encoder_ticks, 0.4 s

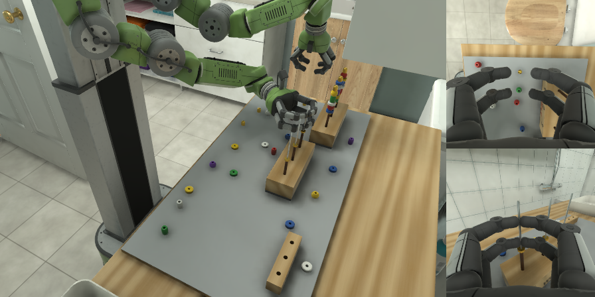R joints -52 12 39 20 58 103 -13, 578 28 151, 83 -56 -2, -56 -83 0, 0, tips 18 -9 130, 18 6 130, -18 7 130, -18 -7 130. L joints 9 -8 59 65 103 147 -75, 499 334 149, 0 29 -96, 100 0 0, 26, tips 18 21 131, 18 -21 131, -18 -21 131, -18 21 131. Torso joints 798. Base. Camera 713 -689 649, -36 68 -64, 88 47 0
1460,2185,2490,2278,2703,3222,1898,0,18,-9,130,18,6,130,-18,7,130,-18,-7,130,2145,1958,2715,2791,3218,3716,1193,26,18,21,131,18,-21,131,-18,-21,131,-18,21,131,798,0,0,2048

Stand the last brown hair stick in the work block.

1459,2191,2480,2275,2702,3223,1905,1,18,-10,130,18,7,130,-18,8,130,-18,-8,130,2145,1958,2715,2791,3218,3716,1193,26,18,21,131,18,-21,131,-18,-21,131,-18,21,131,798,0,0,2048
